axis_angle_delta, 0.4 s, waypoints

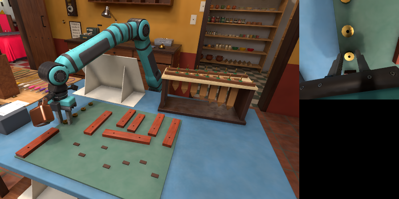R 756 -434 802, 0 0 -100, 12 99 0, 34. Base. Camera 1351 -55 1248, -88 -1 -47, -3 100 4

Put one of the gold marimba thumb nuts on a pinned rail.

position: 0.0 0.0 -0.1; gripper: 2.6
base: 0.0 0.0 0.0
